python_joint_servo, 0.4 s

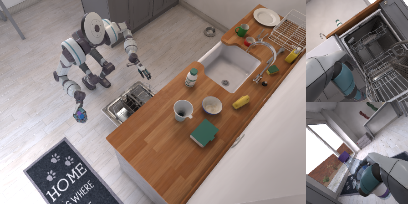R joints 15 14 19 140 -28 -49 129, 588 -476 378, 97 0 -25, 0 -100 -1, 6, tips 23 43 150, 31 75 151, 6 64 151. L joints 7 46 0 140 -30 -35 69, 583 306 285, 62 -1 -78, -78 1 -62, 85, tips 22 -5 153, 30 -111 155, 6 -111 154. Torso joints 81. Base. Camera 1505 -662 2147, -31 38 -87, 71 70 5
right.servo_j([0.263, 0.244, 0.332, 2.446, -0.486, -0.857, 2.251])
right.gripper.move(0.006)
right.move_thumb(0.023, 0.043, 0.150)
right.move_index(0.031, 0.075, 0.151)
right.move_middle(0.006, 0.064, 0.151)
left.servo_j([0.124, 0.809, 0.001, 2.436, -0.530, -0.613, 1.202])
left.gripper.move(0.085)
left.move_thumb(0.022, -0.005, 0.153)
left.move_index(0.030, -0.111, 0.155)
left.move_middle(0.006, -0.111, 0.154)
torso.move(0.081)
base.move(0.000, 0.000, 0.000)

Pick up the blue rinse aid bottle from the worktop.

right.servo_j([0.264, 0.250, 0.332, 2.446, -0.479, -0.866, 2.246])
right.gripper.move(0.000)
right.move_thumb(0.033, 0.087, 0.127)
right.move_index(0.030, 0.058, 0.145)
right.move_middle(0.007, 0.055, 0.147)
left.servo_j([0.125, 0.818, 0.000, 2.438, -0.517, -0.621, 1.202])
left.move_thumb(0.022, -0.006, 0.153)
left.move_middle(0.005, -0.111, 0.154)
base.move(-0.077, 0.027, 0.015)
